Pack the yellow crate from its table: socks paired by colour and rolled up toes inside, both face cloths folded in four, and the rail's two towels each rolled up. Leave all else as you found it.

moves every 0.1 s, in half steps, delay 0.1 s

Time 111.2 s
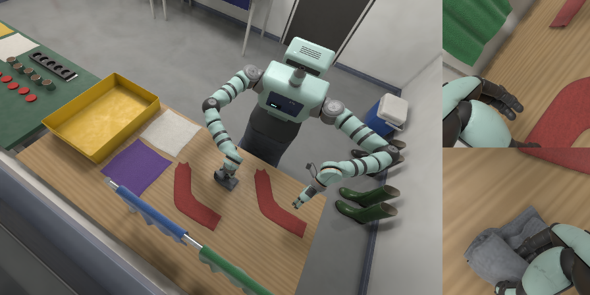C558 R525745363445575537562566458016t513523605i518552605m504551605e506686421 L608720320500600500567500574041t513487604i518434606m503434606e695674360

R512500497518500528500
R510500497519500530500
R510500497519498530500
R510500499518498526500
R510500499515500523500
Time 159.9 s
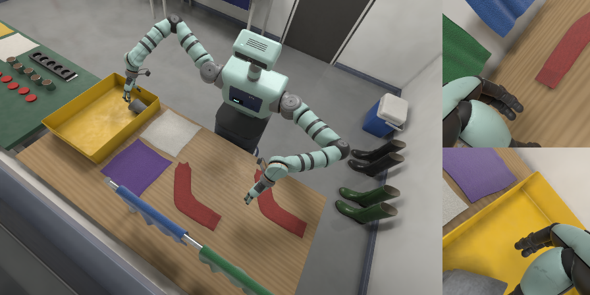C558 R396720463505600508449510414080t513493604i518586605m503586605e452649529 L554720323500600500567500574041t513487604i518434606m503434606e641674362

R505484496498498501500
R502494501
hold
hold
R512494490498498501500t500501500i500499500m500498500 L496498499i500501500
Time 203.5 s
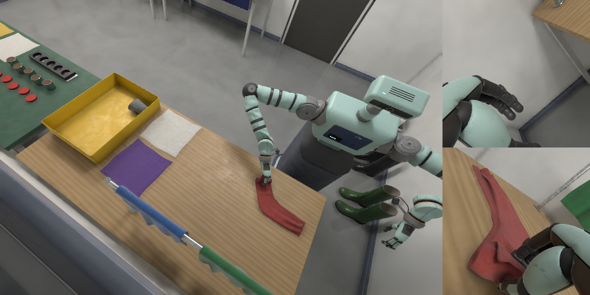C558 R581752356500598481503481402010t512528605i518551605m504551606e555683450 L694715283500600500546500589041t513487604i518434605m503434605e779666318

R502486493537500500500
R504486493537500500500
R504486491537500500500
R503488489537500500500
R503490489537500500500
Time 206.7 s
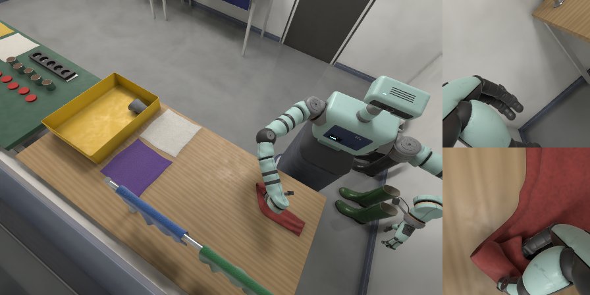C558 R582750345495541591502591459009t513528605i517550606m504550606e567688384 L694715283499600501546500589041t513487604i518434605m503434605e779666318

R500500500481500499500
R500496500485500500500m500503500
R500496500487500499500t500498500i500502500m500503500
R500496500489502499500
R501496502491502498500t500497500i500503500m500504500
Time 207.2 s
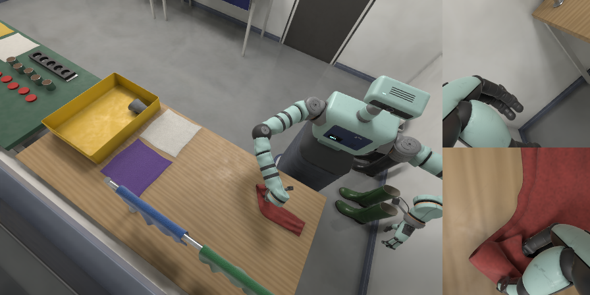C558 R582750344496554584503584446013t513527605i518552606m504552605e564688390 L694715283499600501546500589041t513487604i518434605m503434605e779666318

R501494502492500500500t500499500i500501500
R501494502490500501500t500497500i500503500m500505500
R500494500489500499500t500499500i500501500
R501494498489500499500t500496500i500504500m500506500
R502492491487498499500t500498500i500502500m500503500
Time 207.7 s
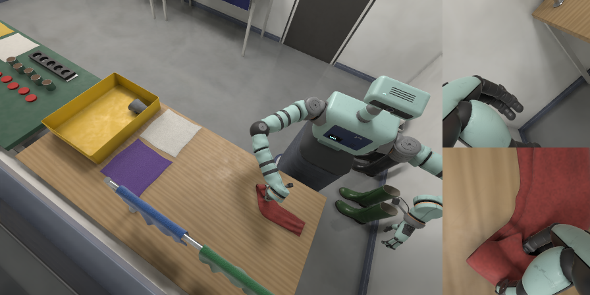C558 R582750344496561579503579439019t513524605i518555606m504557605e562688393 L694715283499600501546500589041t513487604i518434605m503434605e779666318

R500490485487498499500t500495500i500504500m500506500
R500490484487500499500t500498500i500502500m500501500
R501488483487500499500t500495500i500504500m500502500
R502486485487498499500t500498500i500502500m500499500
R501486489485498500500t500495499i500505499m500502500
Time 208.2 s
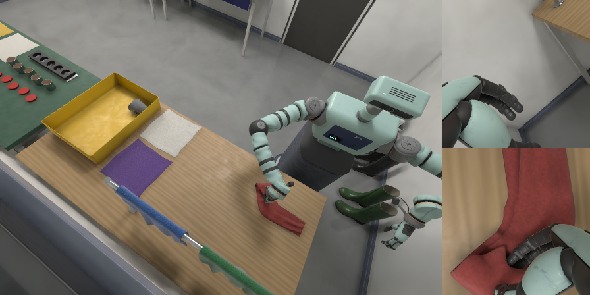C558 R582748339496571571504571429029t512519605i518560606m504562605e561688394 L694715283499600501546500589041t513487604i518434605m503434605e779666318

R499486498483500499500t500499500i500501500m500500501
R501484502475500499500t500495500i500505500m500504500
R500484506470500498500t500498500i500502500m500502500
R499482511468498497500t500494500i500506500m500506500
R499480511466498497500t500498500i500501500m500501500
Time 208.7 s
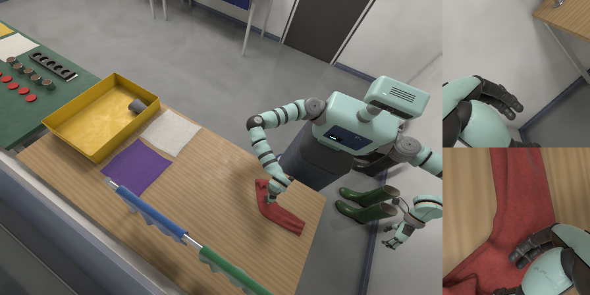C558 R582745338496585553505553416037t512514605i518564605m503565605e556687405 L694715283499600501546500589041t513487604i518434605m503434605e779666318

R499480513468500497500t500494500i500505500m500505500
R500480515468500499500t501498500i500502500m500502500
R501478518468500499500t501494500i500506500m500506500
R500478521468500497500t500498500i500502500m500502500
R500480521470498496500t500495500i500505500m500505500
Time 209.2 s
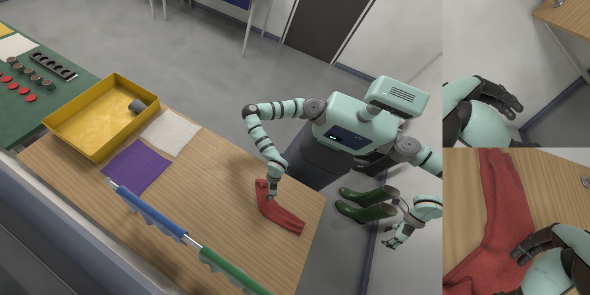C558 R582740340498597524507525403050t513508605i518570606m503571606e553686423 L694715283499600501546500589041t513487604i518434605m503434605e779666318

R500480521474498497500t500497500i500502500m500502500
R501484518479500500500t500496500i500504500m500504500
R502488514485500498500
R500492508491500498500
hold
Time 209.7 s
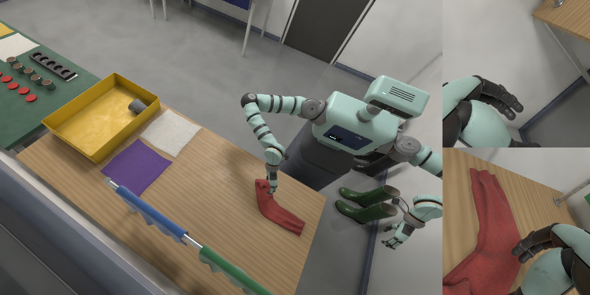C558 R582736344500600504508504400058t513504605i518575606m503575606e553683434 L694715283499600500546500589041t513487604i518434605m503434605e779666318

hold
R501500512494502500500t500501500i500499500m500499500
R500504523487502499500t500504500i500497500m500498500
R500508531483502499500t500501500i500499500
R500512535479504500500t500504500i500496500m500495500
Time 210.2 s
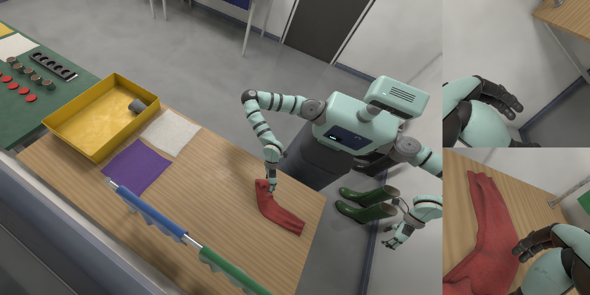C558 R582737347500600497507497400056t513505605i518574606m503574606e553681441 L694715283499600501546500589041t513487604i518434605m503434605e779666318

R499514534477504500500i500496500m500495500
R500516529477504498500t500503500i500496500m500495500
R500518523477504498500t500503500i500496500m500495500
R502518516479502500500t500503500i500495500m500495500
R503520510487500499500t500504500
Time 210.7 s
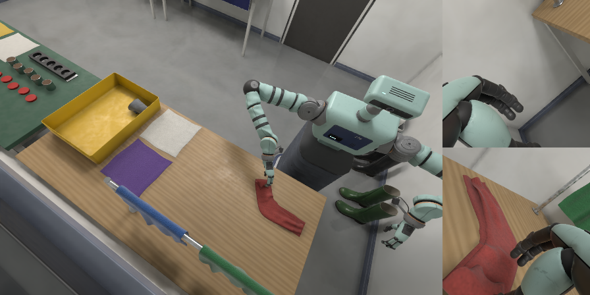C558 R581742353501597476503476403046t513509605i518568606m503567606e556679452 L694715283499600500546500589041t513487604i518434605m503434605e779666318

R501522504t500504500i500497500
R501522502t500501500
R501522502t500506499i500495499m500498499
R501522502t500501500i500499500m500500499
R501520502t500501500i500501500m500501500
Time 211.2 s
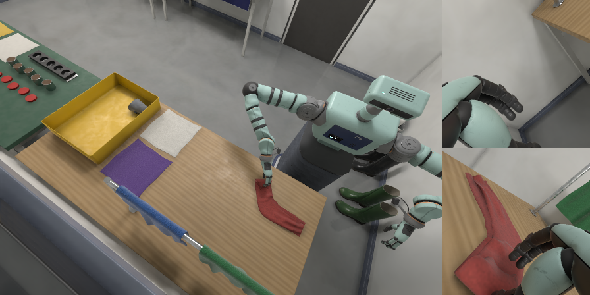C558 R581749354501596472503472404036t513514604i518563605m503564605e556685452 L694715283500600501546500589041t513487604i518434605m503434605e779666318

R501518502
R501512502498502501500t500502500i500499500m500498500
R501506504496502501500t500505500i500496500m500499500
R503500503494500500500t501513498i500491499m500496499
R502498501492500500500t502523494i500485496m500493498
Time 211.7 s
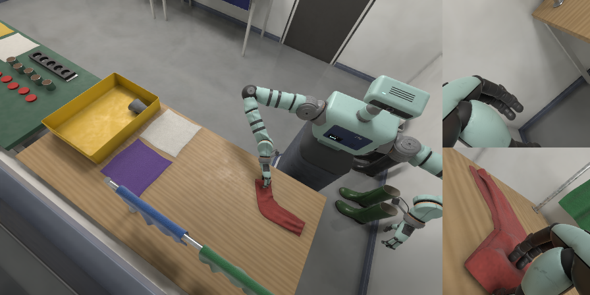C558 R581753354501596471503470404033t513517605i518562605m503563605e556690453 L694715283500600500546500589041t513487604i518434605m503434605e779666318

R501498502490500501500t502528490i499481494m500489497
R501500504490500501500t502522491i499485495m500490498
R501500504490500501500t501514494i499488497m500492499
R501500502492500500500t502514494i500487496m500494499
R501500502491500498500t502515493i500486495m500494498
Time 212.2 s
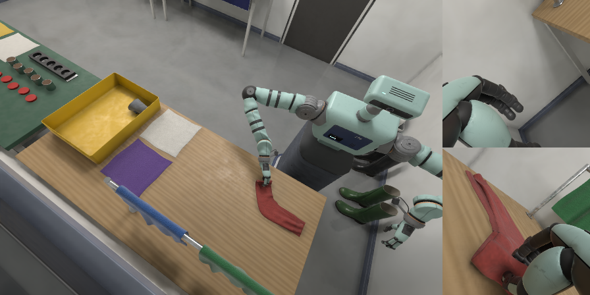C558 R581753354501593462503462407005t514534601i517551604m503552603e558695457 L694715283500600500546500589041t513487604i518434605m503434605e779666318

R501498504491500498500t502516493i500485495m500494499
R501498504492500500500t502518492i500485494m501494498
R502500501490500501500t502520491i500483493m501493498
R501500502492500500500i499483493m501493497
R501498502498500501500t501519491
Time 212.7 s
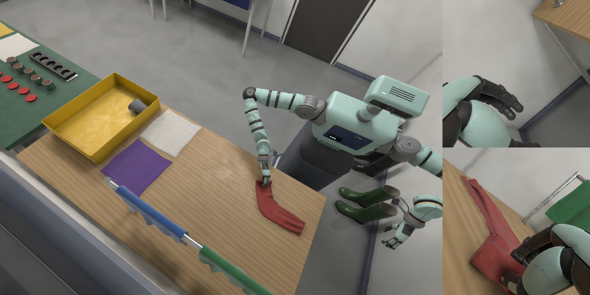C558 R582754354502589455503455411004t515534602i520550604m504551604e560701461 L694715283500600500546500589041t513487604i518434605m503434605e779666318

R502494499506500500500t501518492i497484494m500493498
R502492499511500501500t501516493i500485494
R500492500515500502500
R500492500521500500500t501515494i502486495
R501490498525500499500t501513495i501488496m500495498
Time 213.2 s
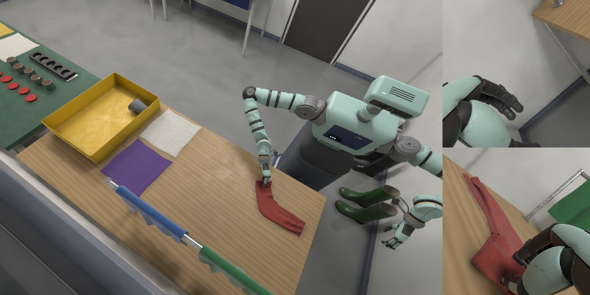C558 R582753354501592461503461408004t514534602i516550605m504550604e558695457 L694715283500600500546500589041t513487604i518434605m503434605e779666318

R501488496529500500500t501511496i500489496m500496498
R499486496532500501500t500510497i499490497m500496499
R501486496534498501500t500509497i500491497m500497499
R502488493534498501500t500509497i500492497
R502488493534498501500t500508498i500493498
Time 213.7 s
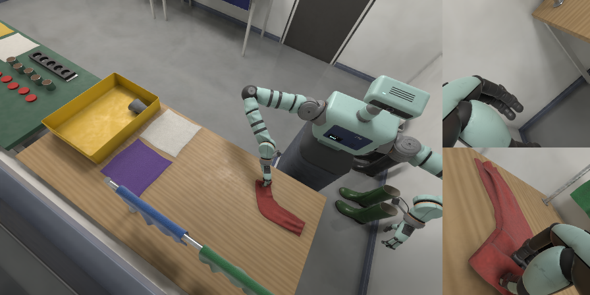C558 R581751353500600491504491400005t514532604i517549605m504549605e554684444 L694715283500600500546500589041t513487604i518434605m503434605e779666318

R504488491534498501500t500506498i500494498m500498499
R504488491534500501500i500495499m500499500
R504488491534500501500t499505499i500496499
R501490489534500501500t499504499
R501492489534498501500i500497499
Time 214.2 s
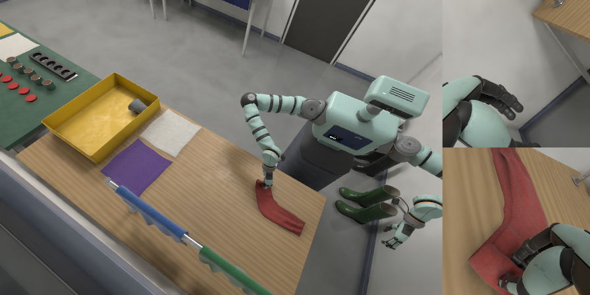C558 R581749351498597522504522403006t514530604i518548605m504549605e552685429 L694715283500600500546500589041t513487604i518434605m503434605e779666318

R503494489534498501500t499503499
R503496489532500501500t499502499i500498499
R502498491532500501500
R502500491534500501500t499502500i500499500m500500501
R501500489532498503500
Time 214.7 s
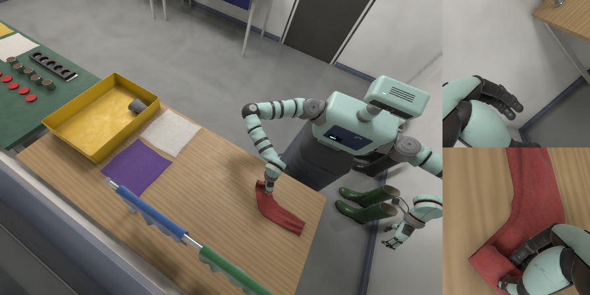C558 R582748349497586552505552415007t513529604i518548605m504549605e554686412 L694715283500600500546500589041t513487604i518434605m503434605e779666318

R501498489532498503500t500503499i500498500m500499500
R501498489532500503500
R501500489532498503500t500503499
R501500489532498501500
R501500489532500501500t500502500
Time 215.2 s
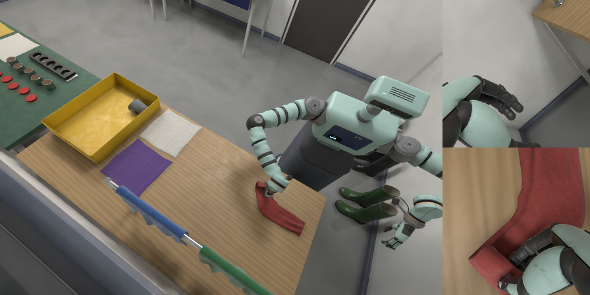C558 R582748346495565576505576435007t513529604i518548606m504549605e560686395 L694715283500600500546500589041t513487604i518434605m503434605e779666318

R501500489532498503500
R503500489532498503500
R501500489530498502500
R502502491525498501500
R501500496519500503500
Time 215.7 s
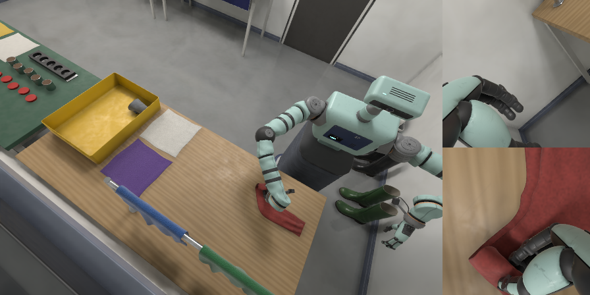C558 R582748343493540592504592461007t513529605i518548605m504549605e571687380 L694715283500600500546500589041t513487604i518434605m503434605e779666318

R499498498515500502500
R500498500
R501498502502498501500
hold
hold
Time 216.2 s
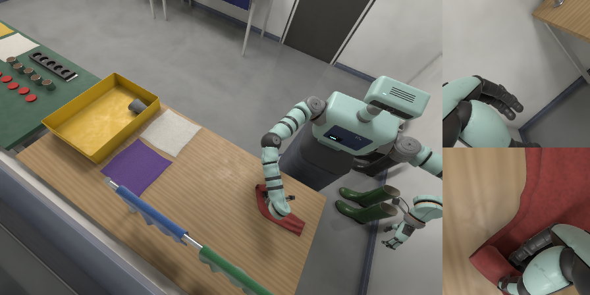C558 R582748342492530595502595470007t513529605i518548605m504549605e574687376 L694715283499600500546500589041t513487604i518434605m503434605e779666318

R499500498494500500500
R500502492487500499500
R499502490485500498500
R499502490483502499500
R499502490481502497500
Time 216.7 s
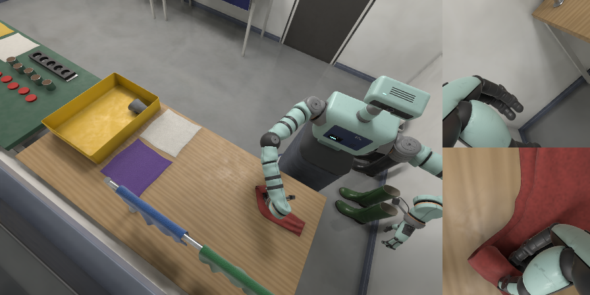C558 R582749340492537592503593463007t513529605i518548605m504549605e573688377 L694715283499600501546500589041t513487604i518434605m503434605e779666318

R500502492481500497500i500499500
R501500496483500499500t500501500i500500499m500501500
R500496500485500500500t500500499i500502500
R501494502485500500500t500497500i500504500m500504500
R501494502487500497500t500498500i500503500m500502500
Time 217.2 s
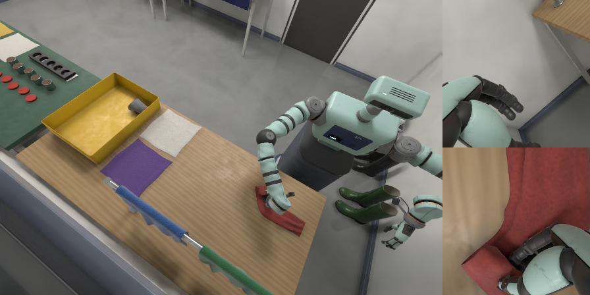C558 R582750338493553584504585447008t513529605i518549605m504550605e568688383 L694715283499600501546500589041t513487604i518434605m503434605e779666318

R501494502487500497500t500495500i500505500m500505500
R501494502487500499500t500498500i500502500m500502500
R501494502487500499500t500496500i500504500m500505500
R500492500487500499500t500498500i500502500m500502500
R499490498487500499500t500495500i500505500m500505500
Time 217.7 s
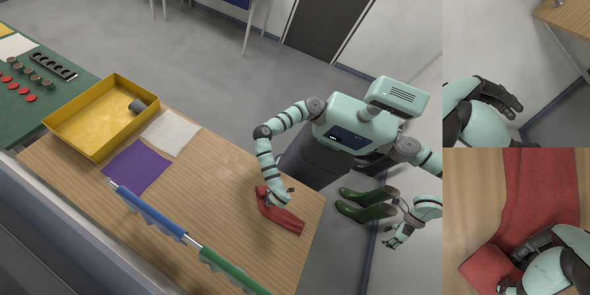C558 R582750337494562578505578438017t513525605i518554605m503554605e565688387 L694715283499600501546500589041t513487604i518434605m503434605e779666318

R500490494487500497500t500498500i500502500m500501500
R501488489485500498500t500495500i500505500m500504500
R501486487485502500500t500498500i500501500m500501500
R503484487485500500500t500495500i500505500m500505500
R503484487485500498500t500498500i500501500m500502500
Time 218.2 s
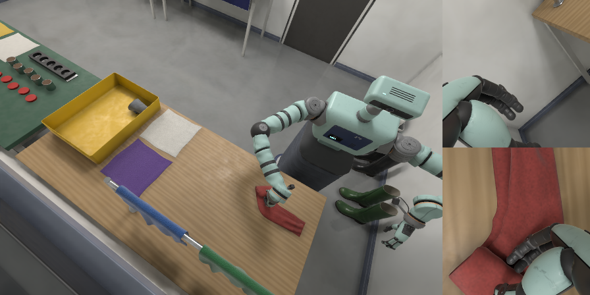C558 R582748334495573568506568427027t512520605i518559605m503559605e563687391 L694715283499600501546500589041t513487604i518434605m503434605e779666318

R500484492483500499500t500495500i500505500m500505500
R499484498481500499500t500498500i500501500m500501500
R501482504477500498500t500495500i500505500m500505500
R500482508472500497500t500498500i500501500m500501500
R499482511470500496500t500494500i500505500m500506500
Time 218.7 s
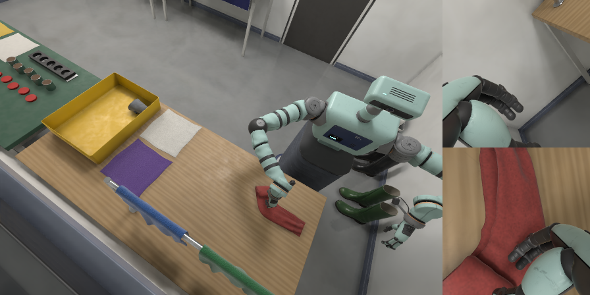C558 R582744332495585553507553416037t512514605i518564606m503564605e559687400 L694715283499600501546500589041t513487604i518434605m503434605e779666318

R499482511470500498500t500498500i500501500m500501500
R499482513472500497500t500494500i500506500m500506500
R500482515472500496500t501499500i500502500m500501500
R499480517470500496500t501495500i500506500m500506500
R500480521470500498500t500498500i500502500m500502500
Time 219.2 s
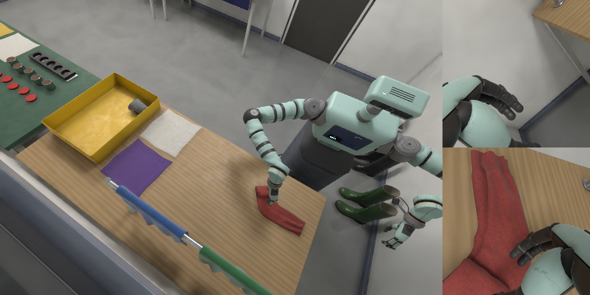C558 R582740334498595530508530405047t512510605i518569606m503569605e555687412 L694715283499600501546500589041t513487604i518434605m503434605e779666318

R500480521475500499500t500495500i500505500m500505500
R500482521477500498500t500497500i500502500m500502500
R499486519481500497500t500496500i500504500m500504500
R500490515487500497500
R500494508493500498500
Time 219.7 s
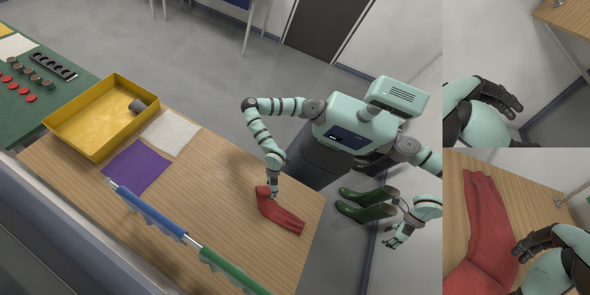C558 R582736338500600505509505400057t513504605i518575606m503575605e552684428 L694715283499600500546500589041t513487604i518434605m503434605e779666318

hold
hold
R502502506496500501500
R503506510492500500500t500499500
R501508512487500499500
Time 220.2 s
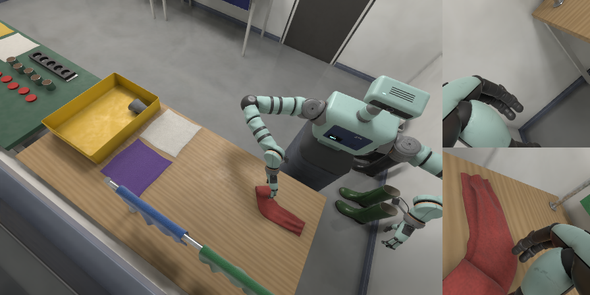C558 R582737339500600501509501400060t513503605i518576606m503576605e552685431 L694715283500600501546500589041t513487604i518434605m503434605e779666318

R500512515485500500500m500501500
R502516514483500499500
R501518512483498499500t500499500i500501500
R501518510483498499500
R500518508485500500500
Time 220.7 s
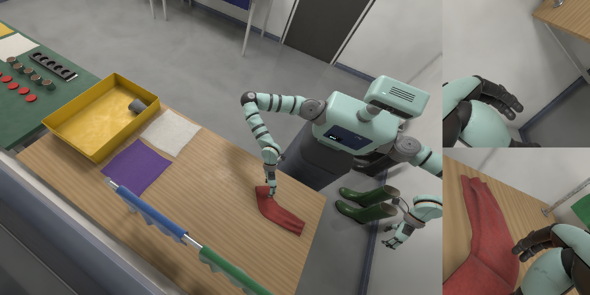C558 R582741341501599486509486401061t513502605i518576606m503577605e553686439 L694715283499600500546500589041t513487604i518434605m503434605e779666318

R502520506492500500500
R502522501
R502522501
R502522501
R501522502
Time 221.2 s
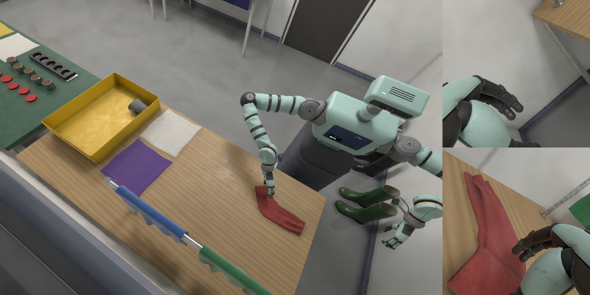C558 R582748342502598481509481402062t513502605i518576606m503577605e553691440 L694715283500600500546500589041t513487604i518434605m503434605e779666318

R501520502
R501516502
R501512502t500501500i499499500m500497500
R501506502496500499500t500502500m500499500
R501500504491500498500t500510500i499494500m500497499
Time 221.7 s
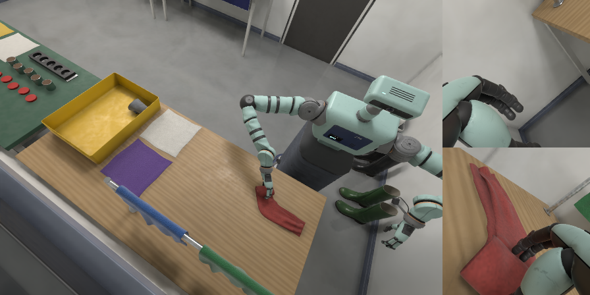C558 R582753342502598481509481402062t513502605i518576606m503576605e554694440 L694715283500600500546500589041t513487604i518434605m503434605e779666318

R501498504492500500500t500503500i500497500m500496500
R501498504492500500500t500503500i500497500m500495500
R501496504489500499500t500503500i500497500m500495501
R501498504489500499500m500495500
R501500504489500499500i500496500m500495500
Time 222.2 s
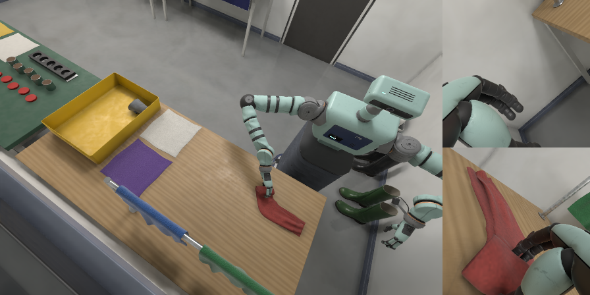C558 R582753342502596473509473404051t513508605i517572606m503570605e554696443 L694715283499600500546500589041t513487604i518434605m503434605e779666318

R501500504489500499500t500503500i500496500m500495500
R501500502490500501500t500504500i500496500m500496500
R501502502489500499500i500495500m500495500
R501502502489500499500t500504500i500495500m500496500
R501502502489500499500t500504500i501494500m500495500
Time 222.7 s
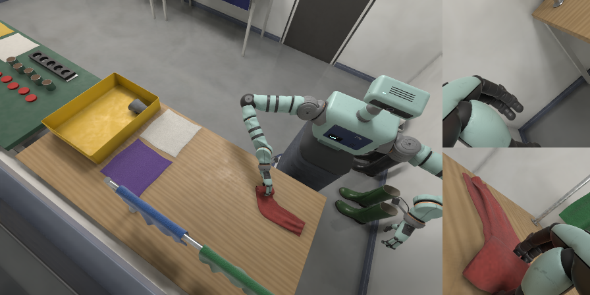C558 R582753343503593464509464407040t512512605i517566606m503563605e555699447 L694715283499600500546500589041t513487604i518434605m503434605e779666318

R501502502489500499500t500504500i501494500m500496500
R501502502489500499500t500504500i500494500m500494500
R501502502490500501500t500505500i500494500
R501502502490500501500t500507500i500493500m500494500
R502502501489500499500t500504500
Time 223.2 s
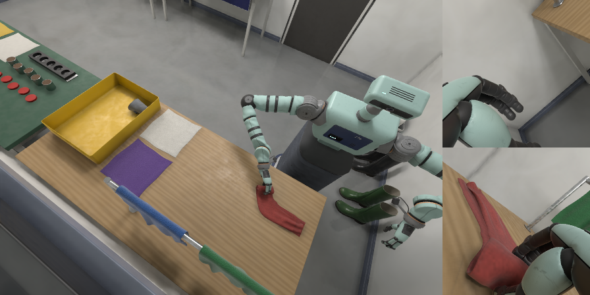C558 R582753343504589455509455411023t513520605i518556606m503555606e558706452 L694715283499600500546500589041t513487604i518434605m503434605e779666318

R501500502491500498500t500504500
R501498502498500501500t500504500
R502496499506502500500t501510497i499491497m500496498
R502494499511500501500t502519494i499485495m500492497
R502492499515500502500t502516494
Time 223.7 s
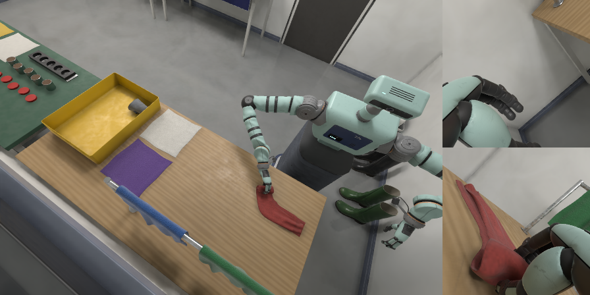C558 R582753343504589455508454411009t513528604i517549605m503550605e558705451 L694715283500600500546500589041t513487604i518434605m503434605e779666318

R502490499519498503500t501510497i500492497m500496499
R501490498526496503500t501507498i500494498
R501488498530496504500t500505499i500496499m500498500
R501486496533494505500t500503499e487444446
R503486495533494505500t500503499i499497499m500499500e490456449
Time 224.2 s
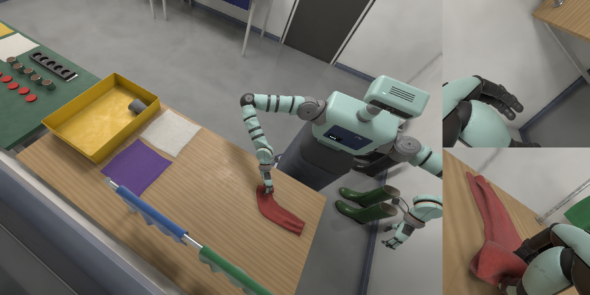C558 R582752342502597476512476404008t513527604i518547605m503548605e553691440 L694715283500600500546500589041t513487604i518434605m503434605e779666318

R503486495533494505500t500502500i499498500
R504488493535494505500t500502500
R504488491535492505500t500502500i500499500
R504488491533492505500
R506488492533494505500
